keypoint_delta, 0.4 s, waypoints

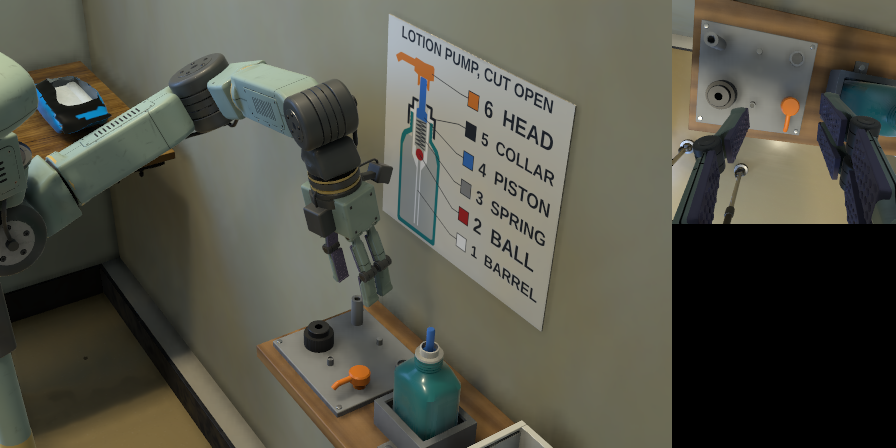R 29 697 988, 19 98 5, 66 -9 -74, 58. Camera 871, 0 53 85, 100 0 0

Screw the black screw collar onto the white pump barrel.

R469595572438498465473512509
